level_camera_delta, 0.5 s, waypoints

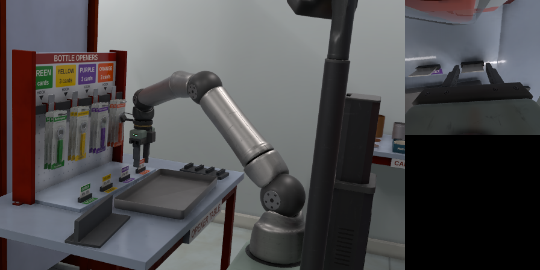R -187 450 1710, 0 100 1, 33 -1 94, 62. Base. Camera 1279, 1 19 98, 100 -7 0

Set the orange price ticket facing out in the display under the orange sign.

R550461482500501500500
